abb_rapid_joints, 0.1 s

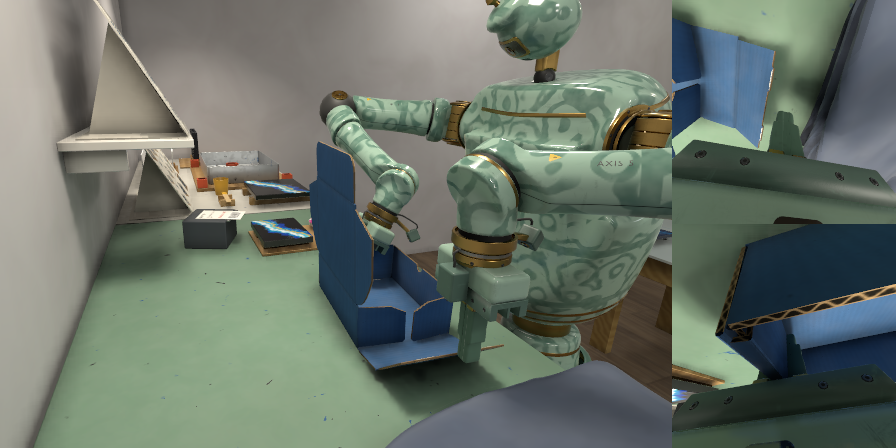R joints 111 26 -123 129 75 -89 146, 451 -111 26, 48 -3 -88, 8 100 0, 9. L joints 109 61 -102 115 122 -100 80, 464 291 94, 0 0 -100, 7 100 0, 0. Torso joints 241. Base. Camera 781 643 391, -35 -89 -30, -93 36 2
T_ROB_R: MoveAbsJ [110.6,26.0,-122.8,129.3,74.6,-88.8,145.5], vmax, fine, tool0;
T_ROB_R: g_MoveTo 9.2;
T_ROB_L: MoveAbsJ [109.5,61.4,-102.1,115.1,121.7,-100.3,79.9], vmax, fine, tool0;
T_ROB_L: g_MoveTo 0.0;
Set_torso [240.9];
Set_base [0.0,0.0,0.0];

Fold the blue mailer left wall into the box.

T_ROB_R: MoveAbsJ [110.5,26.0,-122.8,129.0,74.8,-88.6,145.2], vmax, fine, tool0;
T_ROB_R: g_MoveTo 7.1;
T_ROB_L: MoveAbsJ [104.1,62.1,-101.1,114.3,117.3,-93.7,75.9], vmax, fine, tool0;
T_ROB_L: g_MoveTo 12.0;
